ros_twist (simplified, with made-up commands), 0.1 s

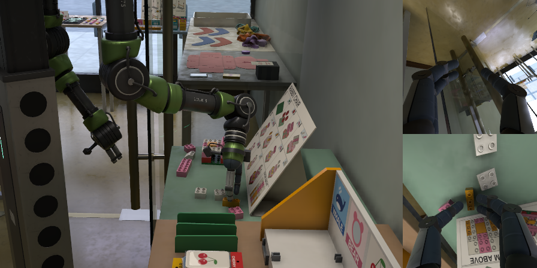R 334 -325 804, -1 0 -100, 74 67 0, 23, tips 0 -21 146, 12 20 147, -12 20 147. L 242 269 724, 43 46 -78, -19 89 42, 41, tips 0 29 145, 12 -28 147, -12 -28 147. Base. Camera -406 -1196 1436, 54 75 -37, 81 -58 2

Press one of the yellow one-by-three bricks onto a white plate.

right_twist: {linear: {x: 0.000, y: 0.000, z: 0.000}, angular: {x: 0.00, y: 0.00, z: 0.00}}
right_gripper: {position: 0.023}
right_thumb: {thumb_x: 0.000, thumb_y: 0.000, thumb_z: 0.000}
right_index: {index_x: 0.000, index_y: 0.000, index_z: 0.000}
right_middle: {middle_x: 0.000, middle_y: 0.000, middle_z: 0.000}
left_twist: {linear: {x: 0.000, y: 0.000, z: 0.000}, angular: {x: 0.00, y: 0.00, z: 0.00}}
left_gripper: {position: 0.041}
left_thumb: {thumb_x: 0.000, thumb_y: 0.000, thumb_z: 0.000}
left_index: {index_x: 0.000, index_y: 0.000, index_z: 0.000}
left_middle: {middle_x: 0.000, middle_y: 0.000, middle_z: 0.000}
cmd_vel: {linear: {x: 0.000, y: 0.000}, angular: {z: 0.00}}
